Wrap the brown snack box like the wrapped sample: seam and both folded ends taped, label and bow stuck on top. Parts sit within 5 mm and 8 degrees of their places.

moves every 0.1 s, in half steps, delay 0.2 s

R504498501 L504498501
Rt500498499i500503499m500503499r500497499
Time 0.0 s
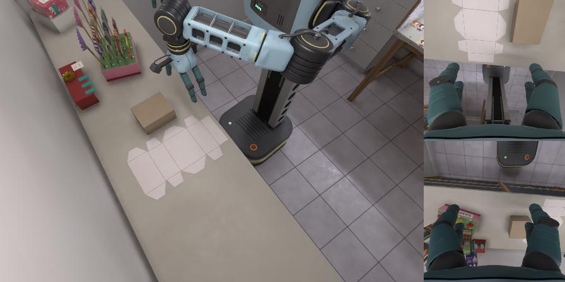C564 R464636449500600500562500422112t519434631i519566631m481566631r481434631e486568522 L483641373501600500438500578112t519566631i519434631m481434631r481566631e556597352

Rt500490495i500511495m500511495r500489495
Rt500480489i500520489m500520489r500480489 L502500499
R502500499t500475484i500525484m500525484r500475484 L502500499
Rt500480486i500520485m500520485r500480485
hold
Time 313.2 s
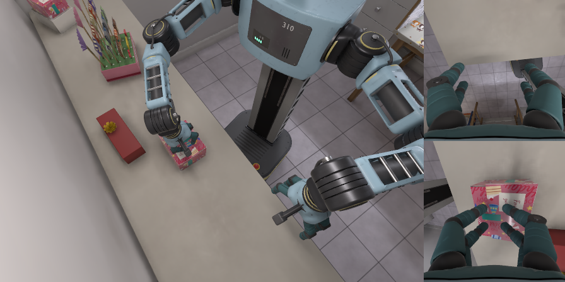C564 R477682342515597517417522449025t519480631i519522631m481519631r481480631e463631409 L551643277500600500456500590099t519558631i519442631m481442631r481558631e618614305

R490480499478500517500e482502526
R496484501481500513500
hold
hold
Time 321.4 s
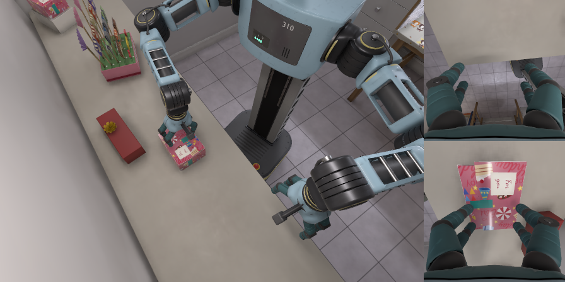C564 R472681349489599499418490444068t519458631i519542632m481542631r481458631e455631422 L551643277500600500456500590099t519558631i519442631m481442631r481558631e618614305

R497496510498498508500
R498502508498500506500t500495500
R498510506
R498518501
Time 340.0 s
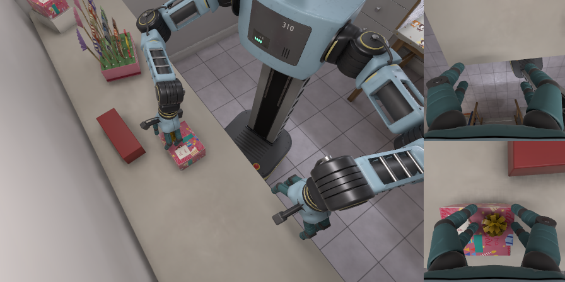C564 R460685348478596484444500583056t519464631i519536631m481541631r481462631e453638430 L551643278500600500456500590099t519558631i519442631m481442631r481558631e618614305

R501374502t500489500i500512500m500507500r500488500
R501408502
R501448502t500494499
hold
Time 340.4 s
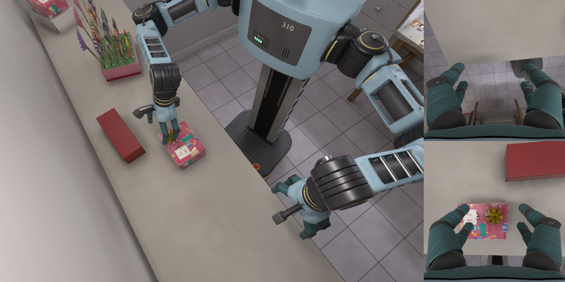C564 R460667348478596484444501583086t519448632i519551632m481552632r481449631e452630429 L551643278500600500456500590099t519558631i519442631m481442631r481558631e618614305

R499494502
hold
hold
hold
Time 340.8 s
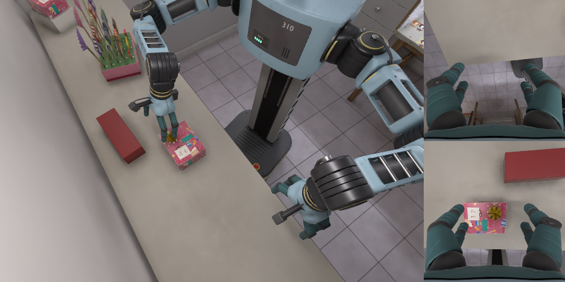C564 R460661348478596484443501582099t519442631i519557632m481557631r481442631e452628428 L551643278500600500456500590099t519558631i519442631m481442631r481558631e618614305

hold
R499500504
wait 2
R487502523505518497500t500499501i500502500m500502500r500499500
R475502543507538496500e490480518
R463504562512556495500m500501500e486466527
R455506572514564496500e484456533
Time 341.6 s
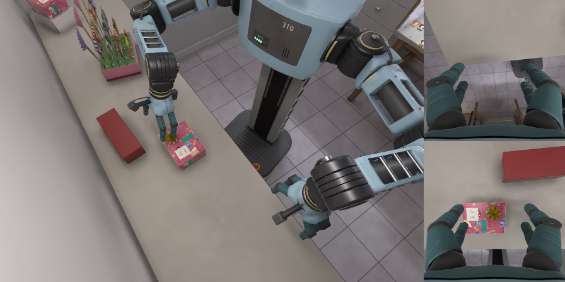C564 R459661349478597486447500585101t519441631i519558632m481558631r481442631e452628428 L551643277500600500456500590099t519558631i519442631m481442631r481558631e618614305

R447510578518572497500e485452535
R440512582519580499500e486444531
R432516588522588504500e491446531 Le494502498
R426518593522594511500e494446527 Le494502500
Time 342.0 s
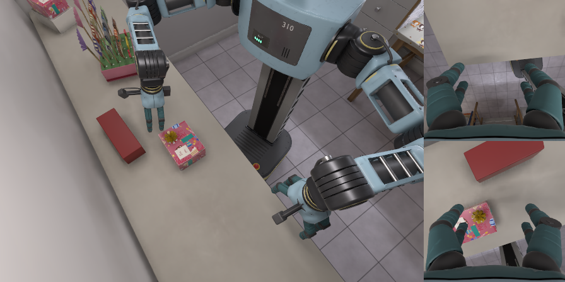C564 R452662361478598502481494598102t519441632i519560632m481559631r481441631e449622433 L551642278500600500456500590099t519558631i519442631m481442631r481558631e618614305

R421522597524598518500e497452524
R418526601524600524500e499458516
R416526598525598528500e502462507
R417528596526594533500e504468495
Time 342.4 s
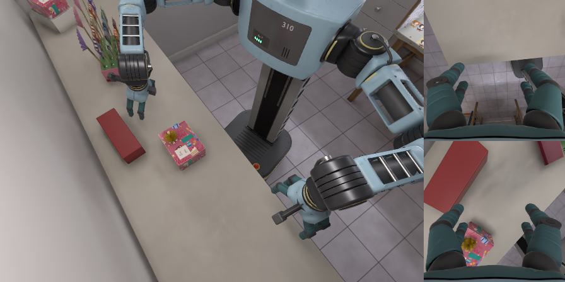C564 R440666376480595526534482592102t519441632i519560632m481559631r481441631e448613438 L551643278500600500456500590099t519558631i519442631m481442631r481558631e618614305

R421528589526588537500e504484487
R425528584525580541500
R432526576525570541500
R438526569523562540500
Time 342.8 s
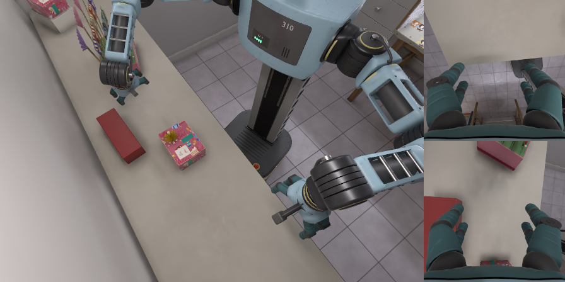C564 R426670392484586549579481559102t519441632i519560632m481559631r481441631e448608440 L551642278500600500456500590099t519558631i519442631m481442631r481558631e618614305

R444524563522554538500
R452522557519546535500
R468516538513530525500
R483508522
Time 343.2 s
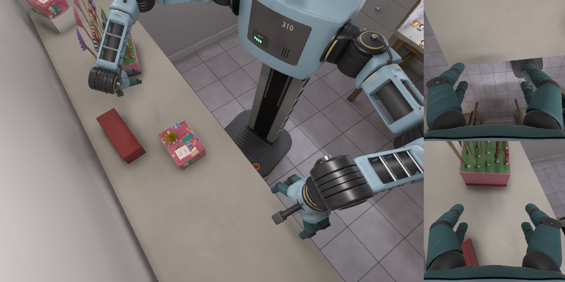C564 R416674404487575565597495525102t519441632i519560632m481559631r481441631e448610438 L551643278500600500456500590099t519558631i519442631m481442631r481558631e618614305

hold
hold
R501500502499500502500
hold
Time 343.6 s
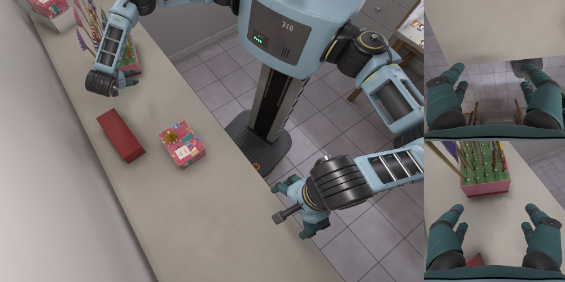C564 R413676407487571570599503515102t519441632i519560632m481559631r481441631e448612436 L551643278500600500456500590099t519558631i519442631m481442631r481558631e618614305

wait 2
B500500503
B500502513
R504498501 B499504528
B499505543
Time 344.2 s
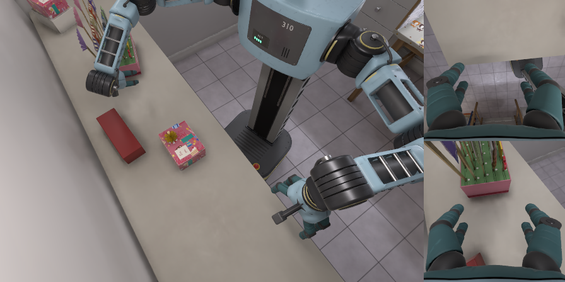C564 R413676407487571569599503515102t519441632i519560632m481559631r481441631e448612436 L551643278500600500455500589099t519558631i519442631m481442631r481558631e618614305

B498506555
B498508564
B498509570
B498509574
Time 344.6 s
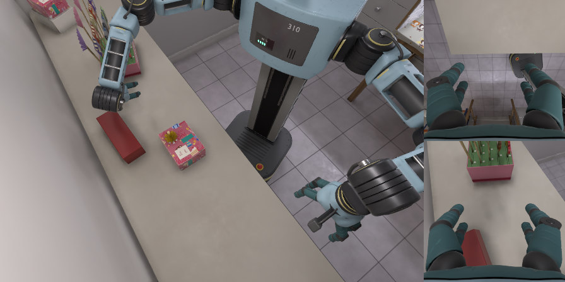C564 R417676388479571567596503527102t519441632i519560632m481559631r481441631e450612421 L570642275500600500445500584099t519558631i519442631m481442631r481558631e633614310

B497509575
B497508572
B498507565
B499507556
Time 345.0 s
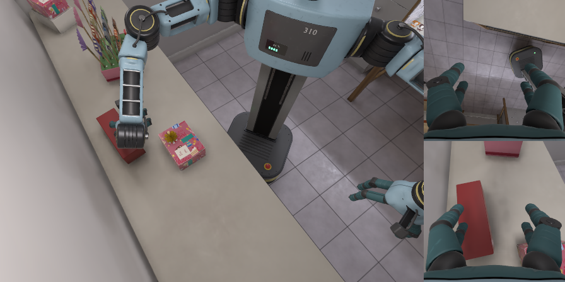C564 R433676354465571561589503546102t519441632i519560632m481559631r481441631e457612394 L606643277500600500429500570099t519558631i519442631m481442631r481558631e660614325

B499506545
B499504531
B499502516
hold
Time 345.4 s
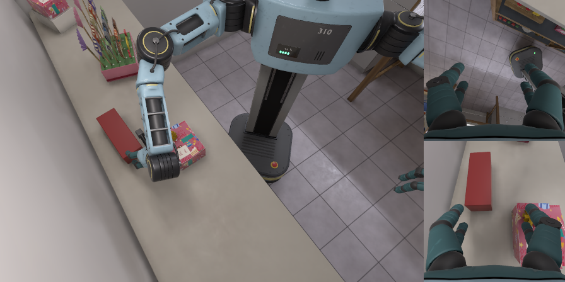C564 R449676331455571555579503561102t519441632i519560632m481559631r481441631e466612373 L633643284500600500418500557099t519558631i519442631m481442631r481558631e678614340

hold
hold
hold
hold
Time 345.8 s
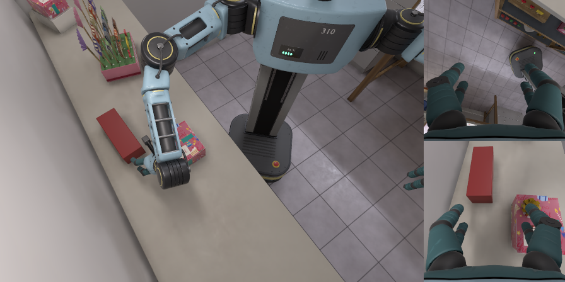C564 R452676328454571553578503563102t519441632i519560632m481559631r481441631e468612371 L637642285500600500416500555099t519558631i519442631m481442631r481558631e681614343

R501498502
hold
hold
R463518497
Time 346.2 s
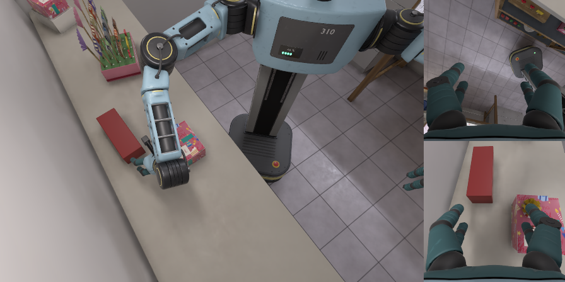C564 R452676327454571553578503563102t519441632i519560632m481559631r481441631e468612371 L637643285500600500416500555099t519558631i519442631m481442631r481558631e681614343

R428540495
R406568499
R410580507502500501500
R438564511
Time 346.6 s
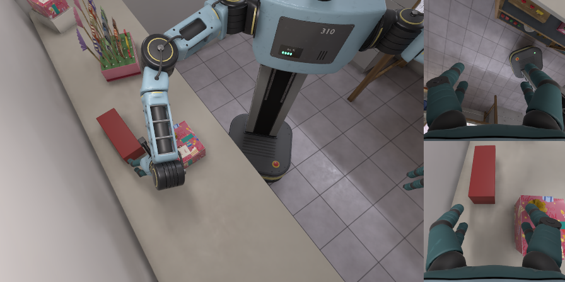C564 R448678327454571554578503563102t519441632i519560632m481559631r481441631e469614370 L637643285500600500416500555099t519558631i519442631m481442631r481558631e681614343

R468536509
hold
hold
hold
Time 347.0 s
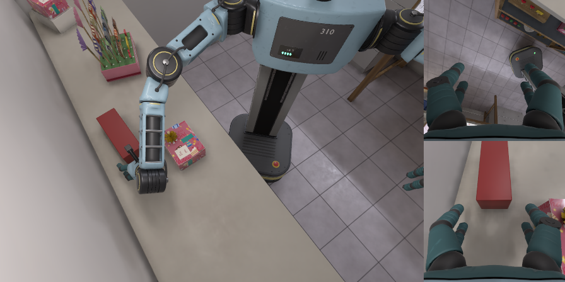C564 R436689328455570555578502562102t519441632i519560632m481559631r481441631e471621368 L637643285500600500416500555099t519558631i519442631m481442631r481558631e681614343

hold
hold
hold
hold
hold
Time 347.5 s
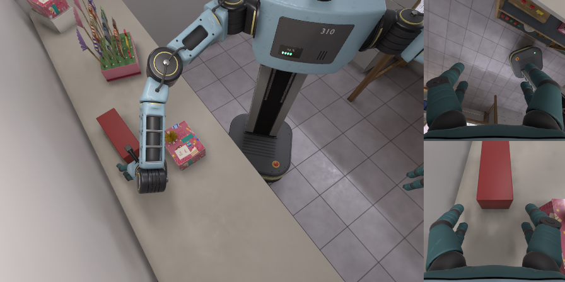C564 R436689328454570554578502563102t519441632i519560632m481559631r481441631e470621368 L637643285500600500416500555099t519558631i519442631m481442631r481558631e681614343

R491518516498500499500
R481536530
R477544535
R478540533
R482530526
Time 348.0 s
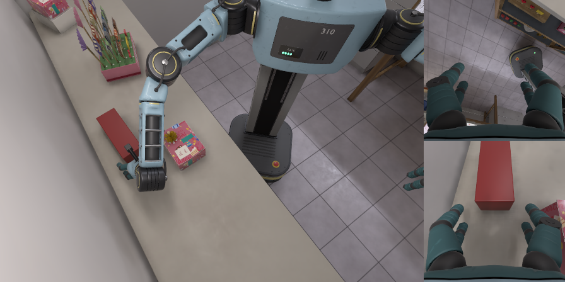C564 R434693330454571554578503563102t519441632i519560632m481559631r481441631e469622369 L637643285500600500416500555099t519558631i519442631m481442631r481558631e681614343

R485524523
R488520519
R489518517
R492514514
